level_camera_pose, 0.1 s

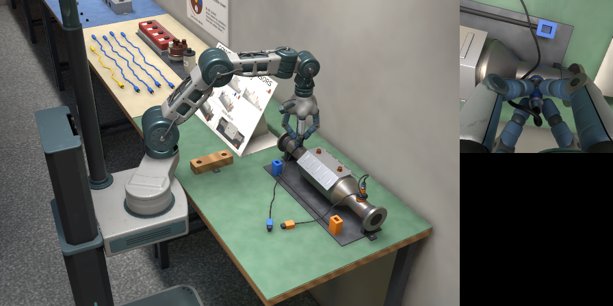R 239 975 1513, 0 100 0, 8 0 100, 19, tips 0 -18 158, 19 0 158, 0 20 157, -19 0 158. Base. Camera 1118, 0 57 82, 100 0 0
R560744628500600500508500600019t500500500i500500500m500500500r500500500 B500500500

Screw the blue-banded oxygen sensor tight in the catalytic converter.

R560744628500600500508500600010t500504500i495500500m500496500r505500500
